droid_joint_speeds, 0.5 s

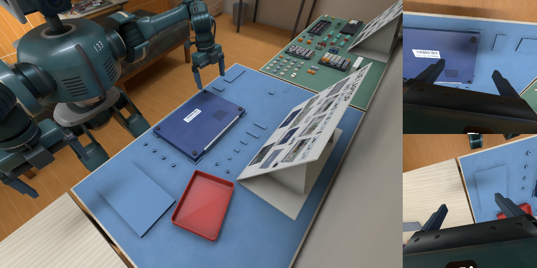R joints -26 136 40 109 -51 81 -138, 397 -248 192, 0 0 -100, 0 100 0, 110. L joints 120 81 -105 126 95 -92 36, 371 334 111, 19 1 -98, 15 99 4, 110. Torso joints 257. Base. Camera 806 -213 594, -44 48 -76, 76 65 -3

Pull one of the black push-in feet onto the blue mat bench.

[0.00, 0.00, 0.00, 0.00, 0.00, 0.00, 0.00, 0.00, -0.02, 0.05, 0.03, 0.00, 0.23, -0.24, 0.27, 0.00, 0.000, 0.000, 0.000, 0.000]
